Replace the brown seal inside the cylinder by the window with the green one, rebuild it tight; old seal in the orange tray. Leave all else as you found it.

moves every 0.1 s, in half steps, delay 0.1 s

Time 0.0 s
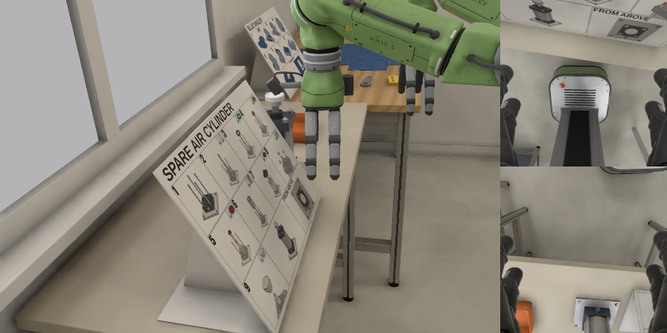C526 R584594511500600500485500401126t518426647i518574647m482574647r482426647e645557471 L525593444500600500515500599126t518574647i518426647m482426647r482574647e588546402

R501498498 L501498498
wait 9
L501500496
L498500492500498500500
L494498487
L491498482500496500500
L489498476500494500500
L485498471500492500500
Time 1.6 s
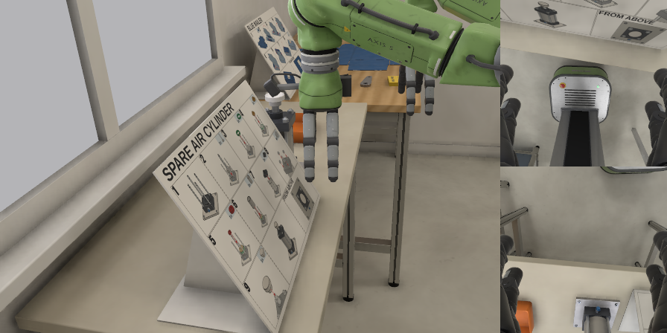C526 R584594511500600500485500401126t518426647i518574647m482574647r482426647e645557471 L524593442500600500513500599126t518574647i518426647m482426647r482574647e587546401

L481498464501490502500
L478498459501488502500
L476500451500488500500
L474500445500486500500
L474500439500486500500
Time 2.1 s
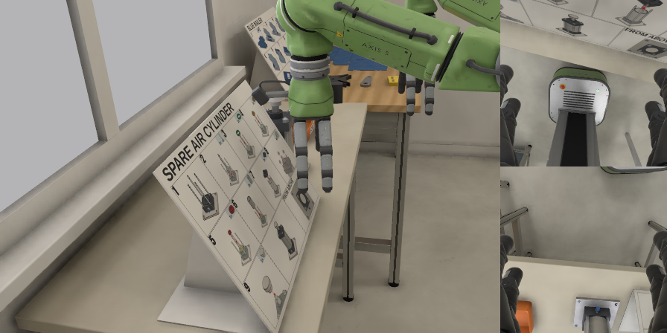C526 R584594511500600500485500401126t518426647i518574647m482574647r482426647e645557471 L518593433500600500504500600126t518574647i518426647m482426647r482574647e585546397

L473498433500484500500
L473498427500482500500
L471498421500480500500
L474498416498480501500
L475498413498480501500
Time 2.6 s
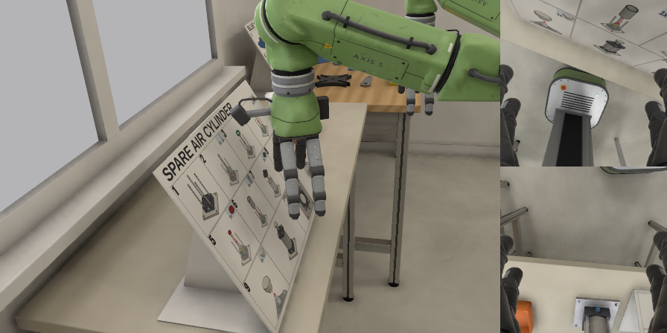C526 R584594510500600500485500401126t518426647i518574647m482574647r482426647e645557471 L511593415500600501489499599126t518574647i518426647m482426647r482574647e582546390

L478498409501480502500
L481498404501478502500
L485500398498476501500
L489500397498476501500
L493498394500476500500
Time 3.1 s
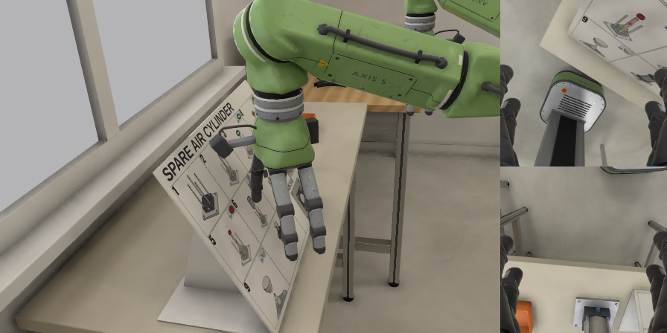C526 R584594510500600500485500401126t518426647i518574647m482574647r482426647e645557471 L505593391500600500470499595126t518574647i518426647m482426647r482574647e580546381

L496498393500476500500
L502498391498474501500
L508500390498474501500
L512498388498474501500
L516498389500476500500
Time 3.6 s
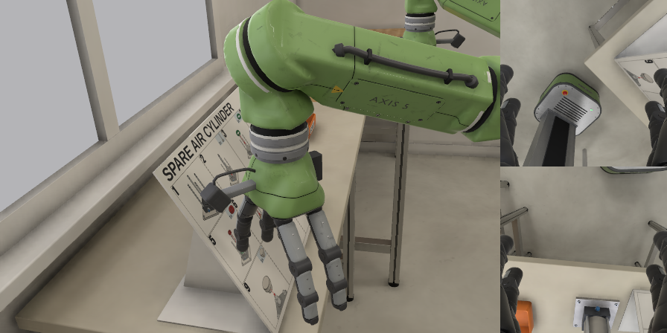C526 R584594510500600500485500401126t518426647i518574647m482574647r482426647e645557471 L504593363500600500449499586126t518574647i518426647m482426647r482574647e580546370

L522498394500476500500
L526498395498476501500
R502500501 L531498398498476499500
L534498401498476499500
L538498406500476500500
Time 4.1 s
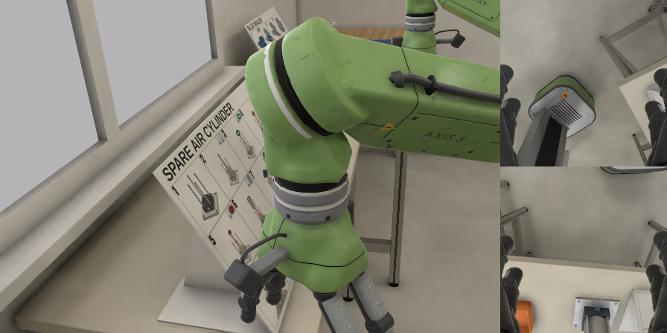C526 R584594510500600500485500401126t518426647i518574647m482574647r482426647e645557471 L510593333500600501430500572126t518574647i518426647m482426647r482574647e582545357

L541498409500476500500
L544498413498478501500
L545498416498478501500
L545498425498480501500
L545498431499480498500
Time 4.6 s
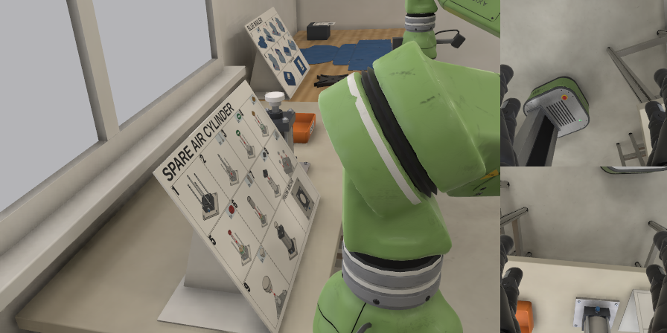C526 R584594510500600500485500401126t518426647i518574647m482574647r482426647e645557471 L520593312499600501418499557126t518574647i518426647m482426647r482574647e586545350

L546500437499482498500
L545498439498484501500
L543498446498484501500
L541498453500486500500
L538498460499488498500
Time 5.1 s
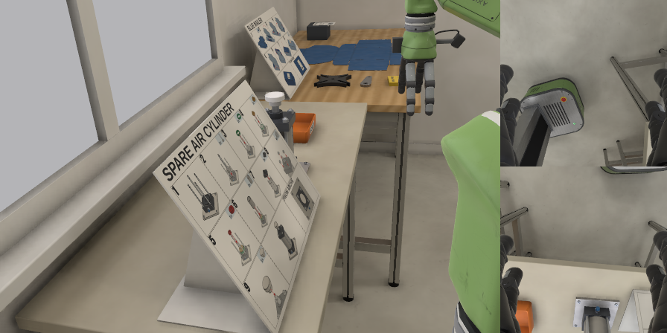C526 R584594510500600500485500401126t518426647i518574647m482574647r482426647e645557471 L531593295499600500410499544126t518574647i518426647m482426647r482574647e590545343

L535498463498488499500
L532498468498490501500
L528498473500492500500
L524498481500494500500
L518498484500494500500
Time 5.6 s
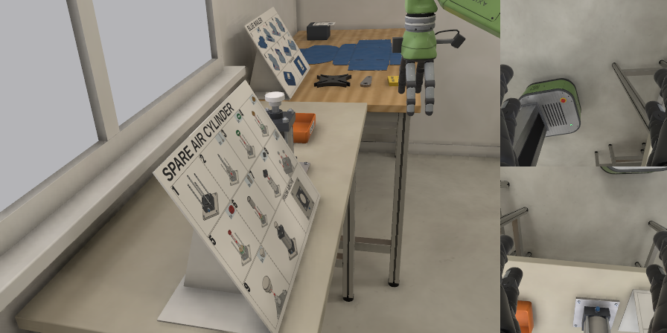C526 R584594510500600500485500401126t518426647i518574647m482574647r482426647e645557471 L539593286500600500406500535126t518574647i518426647m482426647r482574647e593545339

L514498490
L509498495500498500500
hold
hold
L502496501
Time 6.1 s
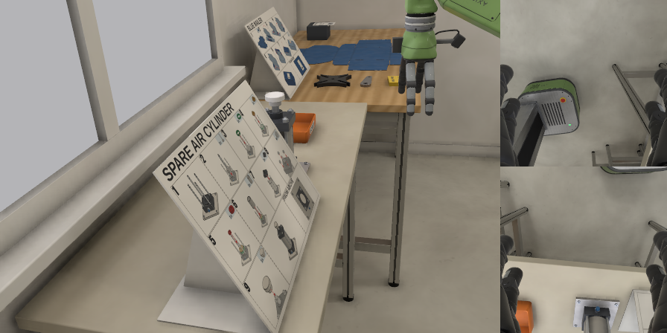C526 R584594510500600500485500401126t518426647i518574647m482574647r482426647e645557471 L542593283500600501405500532126t518574647i518426647m482426647r482574647e594545338

hold
hold
Re500506500
hold
hold
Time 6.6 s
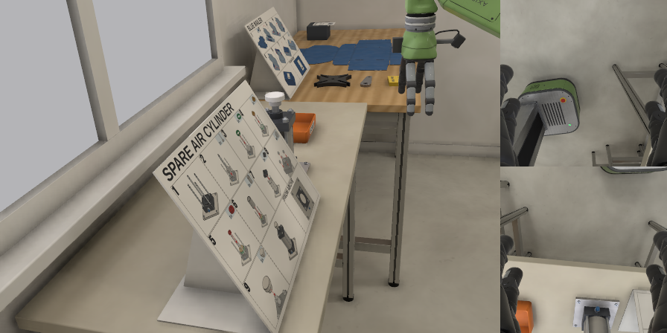C526 R584594510500600500486500401126t518426647i518574647m482574647r482426647e645557471 L542593283500600501405500532126t518574647i518426647m482426647r482574647e594545338

hold
hold
B501498500
B504492500
B508483500
B513473500
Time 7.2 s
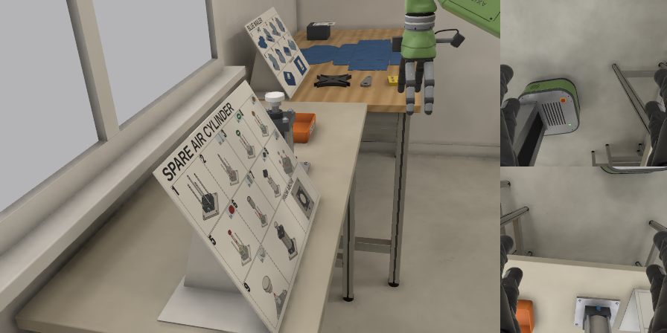C526 R583594511500600501485500401126t518426647i518574647m482574647r482426647e645557472 L541593284500600501405499532126t518574647i518426647m482426647r482574647e593545339

B518463500
B522454500
B525447500
B528443500
B529439500
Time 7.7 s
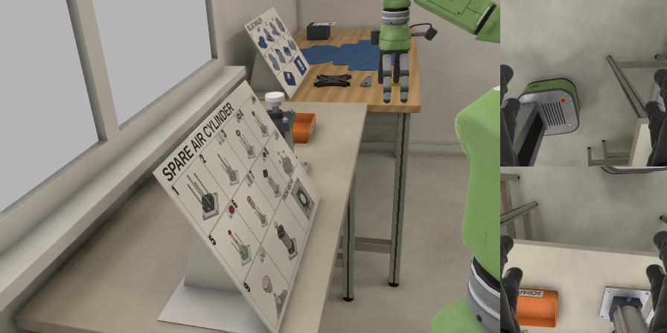C526 R576594536500600500485500401126t518426647i518574647m482574647r482426647e638557493 L534593309500600500405500532126t518574647i518426647m482426647r482574647e587545361

B530437500
B531436500
B531437500
B529439500
B527443500
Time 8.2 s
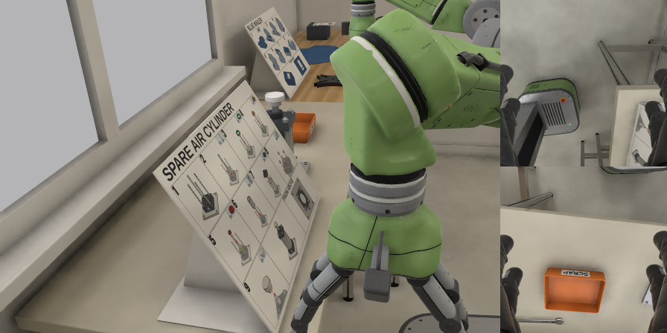C526 R565594570500600500485500401126t518426647i518574647m482574647r482426647e627557527 L523593343500600501405500532126t518574647i518426647m482426647r482574647e576545394

B524449500
B521456500
B517464500
L503502495500500500500 B513474500
B508484500
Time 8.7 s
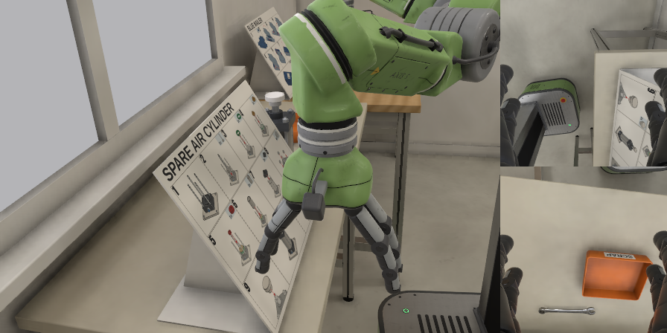C526 R558595595500600500485500401126t518426647i518574647m482574647r482426647e620557554 L516593368500600500405500532126t518574647i518426647m482426647r482574647e568545421

hold
hold
Re496514501
hold
hold
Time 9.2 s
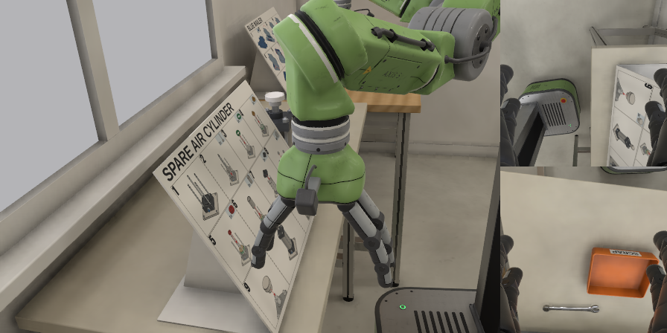C526 R557594597500600500486500401126t518426647i518574647m482574647r482426647e618558558 L515593370500600500405500532126t518574647i518426647m482426647r482574647e567545425

L500496506
hold
hold
hold
R500498500
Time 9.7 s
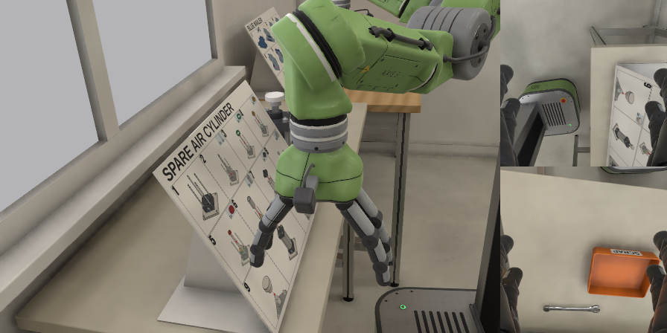C526 R557595597500600500485500401126t518426647i518574647m482574647r482426647e618558558 L514593370500600500405500532126t518574647i518426647m482426647r482574647e567545425

R480502512t500506500i500494500m500494500r500506500
R459506524500498500500t500512500i500489500m500489500r500511500e463492523 Le500502500
R443504525500492500500t500511500i500489500m500489500r500511500
R435496514501486502500t500509499i500490499m500490499r500510499
R440488501501482502500t500506500i500489500m500489500r500511500
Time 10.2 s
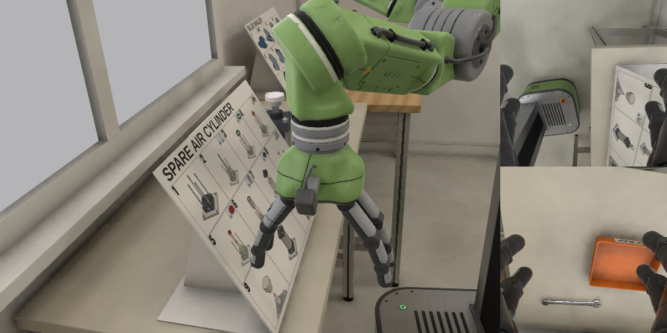C526 R548595601501600500489500401108t518438647i518562647m482562647r482438647e611557562 L515593370500600500405500532126t518574647i518426647m482426647r482574647e567545425

R447482490501482502500t500505500i500489500m500489500r500511500
R455478482501480502500t500505500i500488500m500488500r500512500
R462478476501480502500t500507500i500490500m500490500r500510500
R463478471501480502500t500508500i500496500m500496500r500504500
R463480467498482501500t500508500i500497500m500497500r500503500
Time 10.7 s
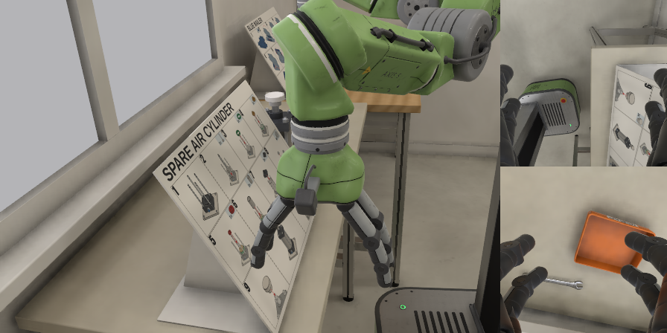C526 R535591597500600501506501400081t518448647i518546647m482546647r482454647e601554566 L515593370500600500405500532126t518574647i518426647m482426647r482574647e567545425

R463480457498482501500t500500501i500494500m500494500r500506500
R464480446498482501500t500509500i500478497m500478497r500522497
R465480429501482502500t500502500i500501500m500501500r500499500
R469482413501484502500t500505499i500497500m500497500r500503500
R471486400498486501500t500499500i500511501m500511501r500489501
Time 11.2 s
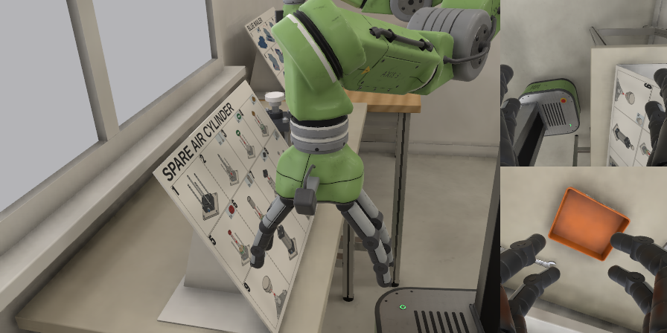C526 R525586582500600501522501403063t518457647i518536646m482536646r482464646e595550565 L514593370500600500405500532126t518574647i518426647m482426647r482574647e567545425

R472486394498488501500
R471484392498488501500t500499500
R471486392498486501500
R469486392498486501500
R471486392498488501500
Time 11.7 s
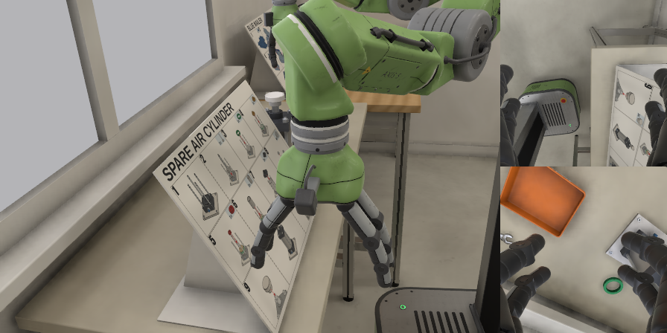C526 R517582554500600501534501406071t518456647i518543647m482543647r482457647e589547559 L515593370500600500405500532126t518574647i518426647m482426647r482574647e567545425

R471484392498488501500
R471484390498486501500
R471484392498486501500
R472484394497488503500
R477486411497490503500
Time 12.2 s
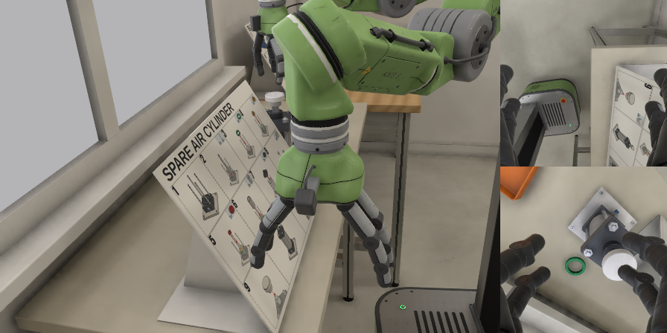C526 R509579525501600501544501410071t518456647i518544647m482544647r482456647e578544548 L515593370500600500405500532126t518574647i518426647m482426647r482574647e567545425

R483488434498492501500
R490494465
Re506462498
R503498503
hold
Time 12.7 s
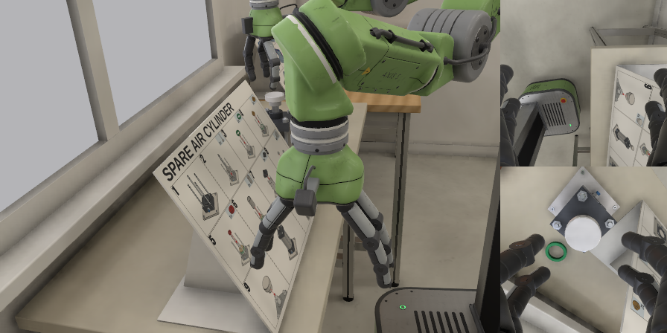C526 R505577513501600501548500412071t518456647i518544647m482544647r482456647e571542541 L514593370500600500405500532126t518574647i518426647m482426647r482574647e567545425

hold
hold
hold
hold
R503496503
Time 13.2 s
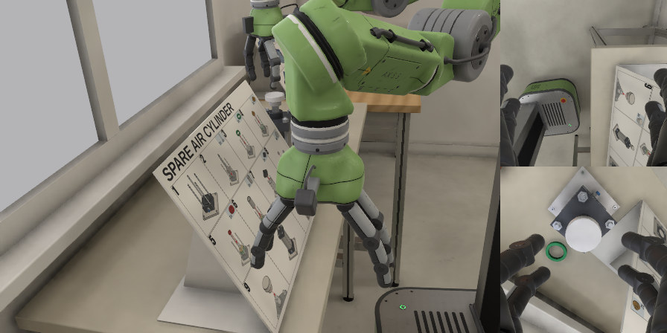C526 R505577513500600500548500412071t518456647i518544647m482544647r482456647e572542541 L515593370500600500405500532126t518574647i518426647m482426647r482574647e567545425

Re514460506
Re514462504
Re514462504
hold
R504504501t500505493i500495492m500495492r500505492
R505514503t500509488i500489485m500489485r500511485
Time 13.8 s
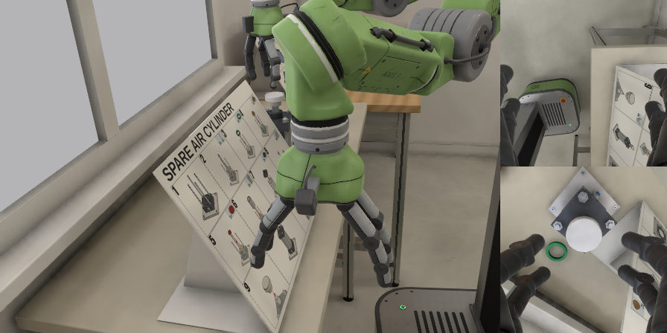C526 R505577514500600500548500412071t518457646i518543647m482543647r482457647e572542541 L515593370500600500405500532126t518574647i518426647m482426647r482574647e567545425

R507524504t500511485i500489485m500489485r500511485
R507526504t500509490i500491491m500491491r500509491
R507528504t500506496i500497497m500497497r500503497e507516504
R505528505t500503501i500498499m500498499r500502499e509512504
R505528505t500501504i500489496m500489496r500511496e509512504
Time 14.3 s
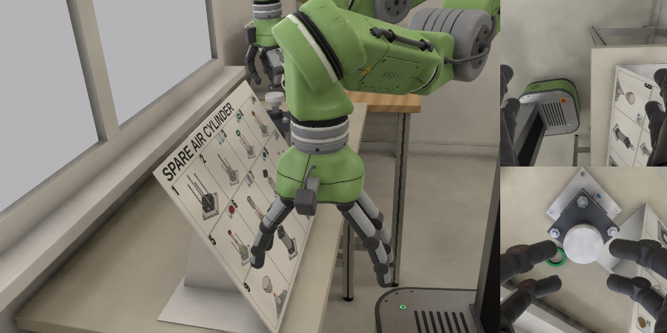C526 R506584514500600500548500412042t518471631i518529631m482529631r482471631e573546542 L515593370500600500405500532126t518574647i518426647m482426647r482574647e567545425

R507528504t500495501i500499500m500499500r500501500e507514504
R507526502t500502497i500499500m500499500r500501500e509512502
R505526503t500502497i500505502m500505502r500496502
R505520503
Ri500502501m500502501r500498501
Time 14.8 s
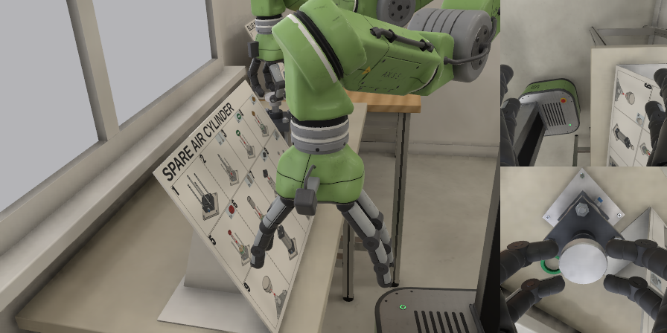C526 R507591514501600500548500412038t518472631i518527630m482527630r482474630e575549543 L515593370500600500405500532126t518574647i518426647m482426647r482574647e567545425

hold
hold
Rt500506500i500495500m500495500r500505500
hold
Ri500495500m500495500r500505500
Ri500495500m500495500r500505500
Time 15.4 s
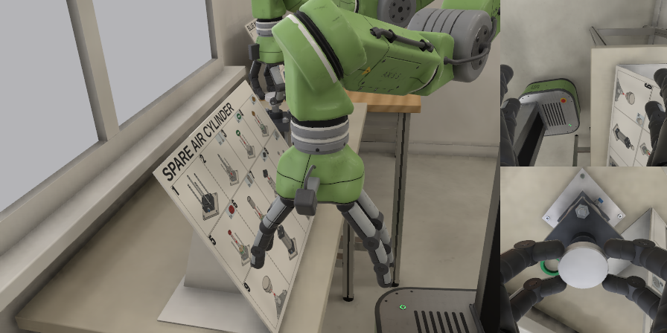C526 R507592514500600500548500412031t518477631i518524631m482524631r482476631e576550543 L515593370500600500405500532126t518574647i518426647m482426647r482574647e567545425

Rt500497500i500495500m500495500r500505500
Rt500500498i500496498m500496498r500504498
Rt500506495i500487493m500488493r500513493
Rt500511494i500482489m500482489r500519489
Ri500484491m500484491r500517490
Rt500509496i500485493m500486493r500516492
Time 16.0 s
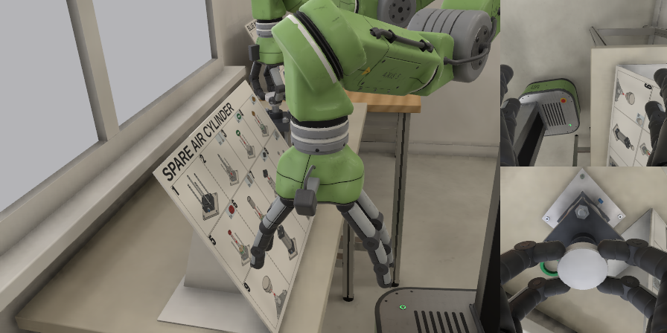C526 R507592514501600500548500412025t518478629i518519629m482518629r482480629e576550543 L514593370500600500405500532126t518574647i518426647m482426647r482574647e567546425

Rt500508497i500486494m500487494r500515493
Rt500507497i500487494m500488495r500514494
Ri500488494m500489495r500513494
Rt500506497i500488495
Rt500505497i500489495m500490495r500512494
R503494503i500490495m500491496r500512495
Rr500511495
hold
Rt500506497i500489495m500490495r500512494
hold
R502492501t500507496i500488494m500489494r500514493
R502482501t500508496i500486493m500487494r500515493
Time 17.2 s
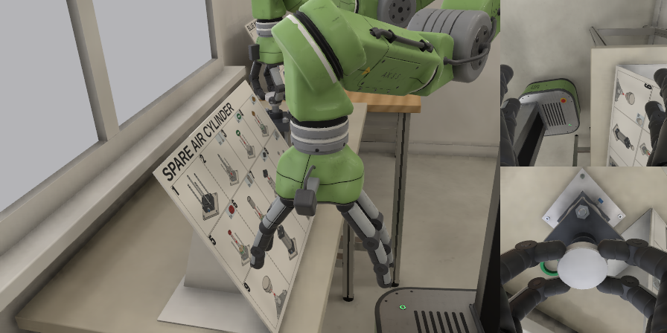C526 R507592514501600500548500412025t519479630i518520630m482519629r482480630e576550543 L514593370500600500405500532126t518574647i518426647m482426647r482574647e567546425

R502472501
R502462501
R502450501t500506496i500488494m500489495r500513494e495466497 Le498502499
R502452501t500507496i500487493m500488494r500514493
R502460501i500487494
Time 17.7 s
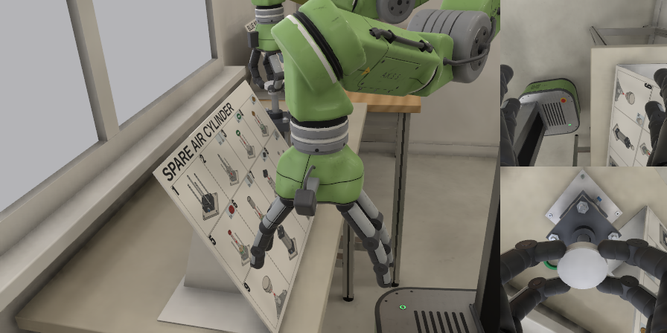C526 R507584514500600500548500412025t519479629i518520629m482519629r482480630e575546543 L514593370500600500405500532126t518574647i518426647m482426647r482574647e567546425

R502468501500500500500
R502468501
R503482503
R503496503i500486493r500515493
Rt499504498i500491496m500492497r500510496
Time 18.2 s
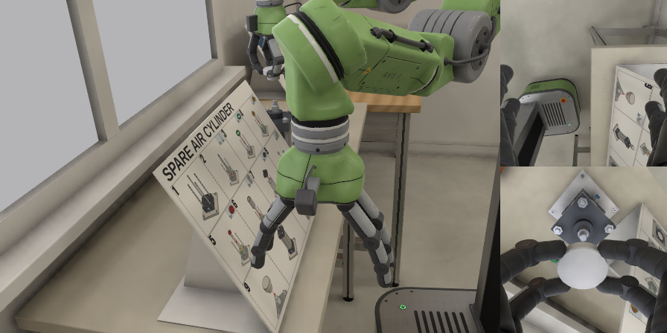C526 R507577514500600500548500412024t519479629i518520629m482519629r482480630e574540542 L515593370500600500405500532126t518574647i518426647m482426647r482574647e567546425

R502500501
hold
Rm500492496
R504500501
hold
Re507484502
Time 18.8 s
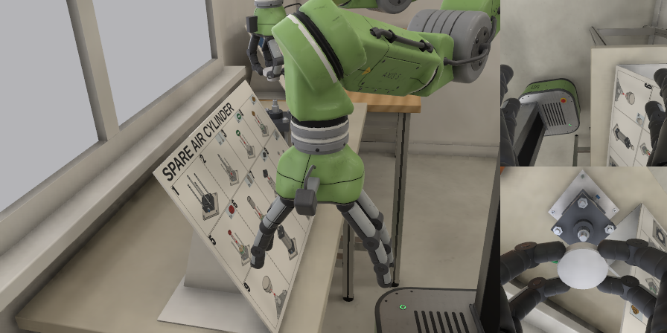C526 R507577514500600500548500412025t518478629i518519629m482519630r482480630e574540542 L515593370500600500405500532126t518574647i518426647m482426647r482574647e567546425

Re504482501 Le498502499
hold
hold
R519516515
R535534529
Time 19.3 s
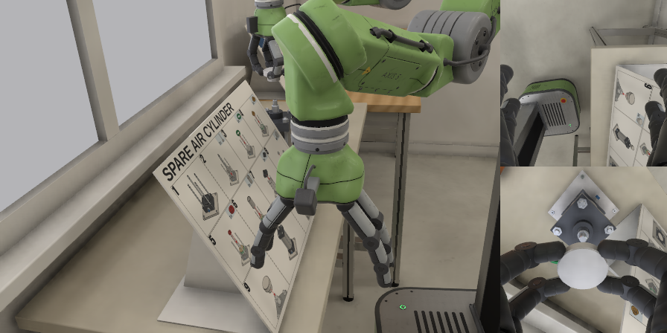C526 R507578514500600500548500412025t518478629i518519629m482519630r482480630e576539543 L515593370500600500405500532126t518574647i518426647m482426647r482574647e567546425

R554556543
R562566551
R570574557
R568576556
R565582552
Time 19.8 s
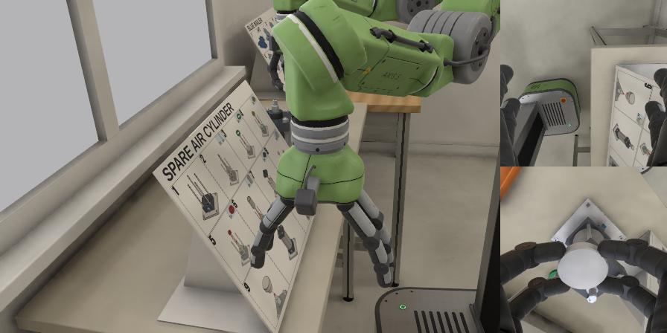C526 R520592525500600500548500412025t518478629i518519629m482519630r482480630e590550550 L515593370500600500405500532126t518574647i518426647m482426647r482574647e567546425

R559586548
R549594540e562530522 Le498502499
R540602532
R529606523t500506497i500490496m500490495r500511495 Le498494501
R519606515t500507496i500488495m500488494r500513493
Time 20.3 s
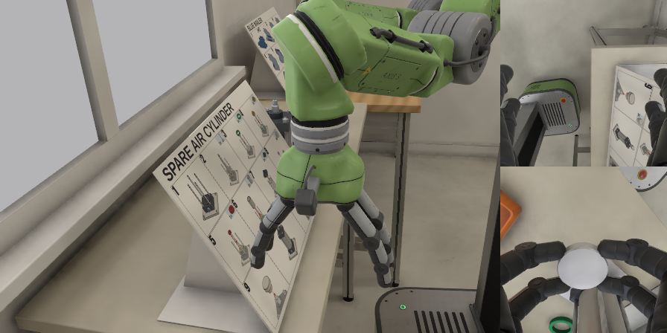C526 R533615536500600500548500413025t518478629i518519629m482519630r482480630e607560557 L515593370500600500405500532126t518574647i518426647m482426647r482574647e567546425

R511592509t500508496i500487494m500487494r500515493
R505570503i500486493m500486493r500515492
R500542500t500509496
R501520502t500507497i500489495m500489495r500512495
R501504502t500502499i500496499m500496499r500504499
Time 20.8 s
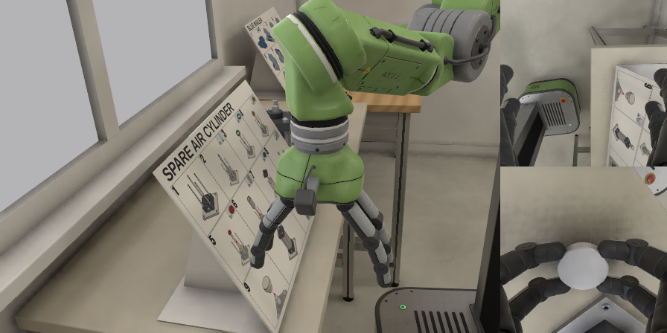C526 R536636538501600500548500412025t518479629i518519629m482519629r482480629e610566558 L515593370500600500405500532126t518574647i518426647m482426647r482574647e567546425

Rt500499500i500500501m500501500r500500501
Rt500498500i500501500m500501500r500499500
R502500501t500498500i500502500m500501500r500499500
Rt500498499i500502499m500502499r500498499
Rt500494502i500506500m500507500r500495500
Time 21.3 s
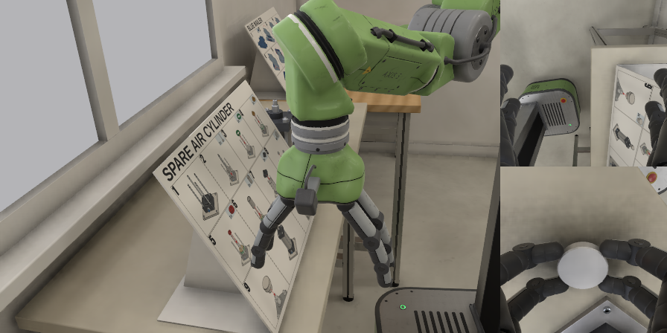C526 R536637538500600500548500412029t518476629i518521630m482521630r482478630e610566558 L515593370500600500405500532126t518574647i518426647m482426647r482574647e567546425

Rt500495501i500507500m500508500r500494500
Rt501498501m500505501
Ri500502501
hold
hold
hold
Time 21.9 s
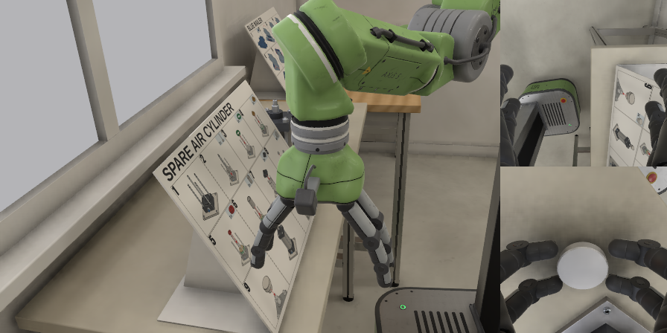C526 R536637538500600500548500412040t519472630i518528631m482528631r482472630e610566558 L515593370500600500405500532126t518574647i518426647m482426647r482574647e567546425

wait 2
R502476499
R502450499
R497426497
R495416495
R488414489
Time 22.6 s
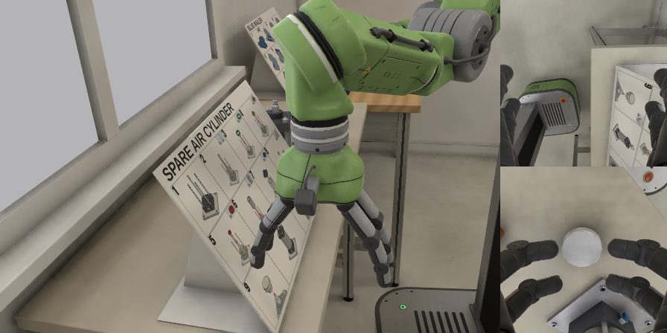C526 R535626537500600500548500412040t519472630i518528631m482528631r482472630e610564558 L515593370500600500405500532126t518574647i518426647m482426647r482574647e567546425

R483420484t500504500i500497500m500497500r500502501
R477428477t500509500i500491500m500492500r500508501
R472434475t500512500i500488500m500488500r500512500
R471442473i500489500m500489500r500511500
R469446471t500505500i500495500m500495500r500505500
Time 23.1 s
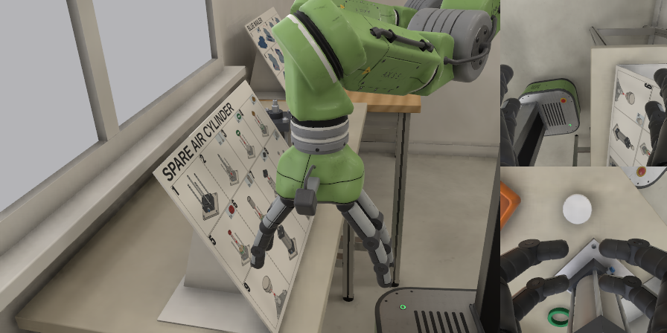C526 R529607532500600500548500412021t519482630i518519631m482519631r482480631e603559555 L515593370500600500405500532126t518574647i518426647m482426647r482574647e567546425

R468450469t500495500i500497499m500498499r500502499
R466454470t500501497i500489494m500489494r500511494
R466456470t500501500i500499500m500499500r500502500
R468460469t500504499i500496499m500496499r500504499
R471482473t500508497i500491496m500491496r500509496
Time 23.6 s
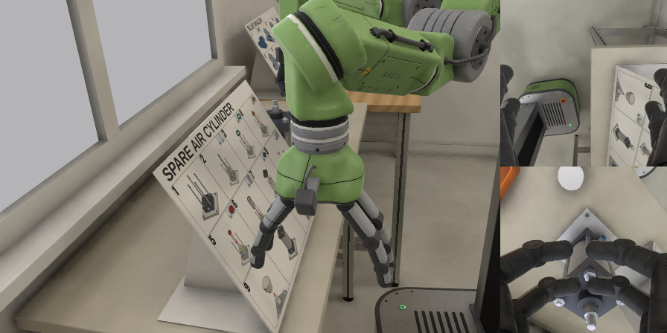C526 R521595523500600500548500412010t519484629i518511629m482511628r482489629e592552550 L515593370500600500405500532126t518574647i518426647m482426647r482574647e567546425

R477510479t500501501i500503502m500503502r500497502
R488534489i500506503
R498544499
R500532508r500497501
R501512518
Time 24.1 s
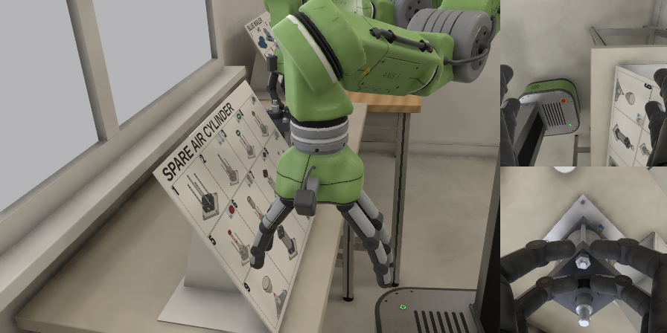C526 R516601520501600501548500412011t519486630i518513631m482514630r482486631e586553548 L514593370500600500405500532126t518574647i518426647m482426647r482574647e567546425

R522500527
R546498531
R549500511
R530500487m500495498
R491498469m500498499
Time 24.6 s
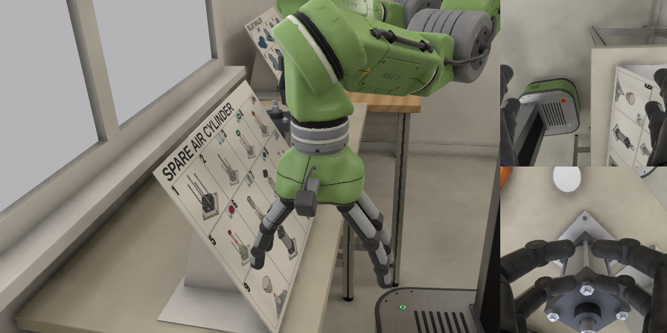C526 R523601523500600500548500412012t519486631i518514631m482515631r482486631e593555551 L515593370500600500405500532126t518574647i518426647m482426647r482574647e567546425

R458498470
R451496489
R468502511r500504499
R511502530
R547498532r500501500
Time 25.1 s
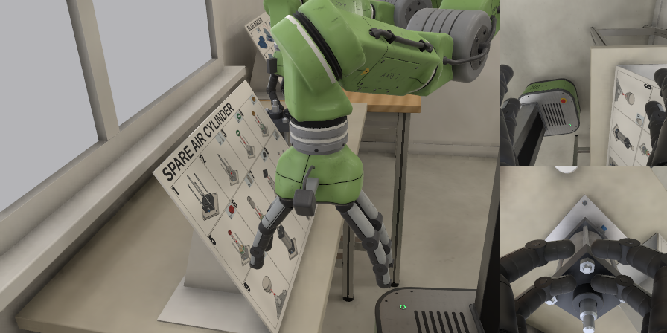C526 R516601521501600500548500412012t519486631i518514631m482514630r482485631e587554548 L514594370500600500405500532126t518574647i518426647m482426647r482574647e567546425

R554496514
R537498492
R492498473
R456500469
R451500489
